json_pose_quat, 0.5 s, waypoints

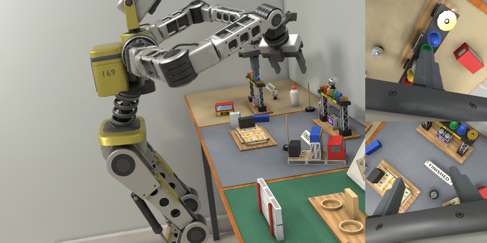R 484 -333 246, 37 44 -82, 77 -64 0, 71. L 482 120 151, 2 0 -100, -97 -26 -1, 0. Base. Camera 73 -1685 542, 5 96 -29, 99 -9 -14
{"right": {"position": [0.484, -0.333, 0.246], "rotation": [0.127, -0.864, -0.404, -0.273], "gripper": 0.071}, "left": {"position": [0.482, 0.120, 0.151], "rotation": [0.004, -0.793, 0.609, -0.007], "gripper": 0.000}, "base": [0.000, 0.000, 0.000]}

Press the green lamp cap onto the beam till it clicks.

{"right": {"position": [0.486, -0.333, 0.245], "rotation": [0.127, -0.864, -0.404, -0.272]}, "left": {"position": [0.481, 0.112, 0.162], "rotation": [0.001, -0.793, 0.610, 0.000]}, "base": [0.000, 0.000, -0.001]}
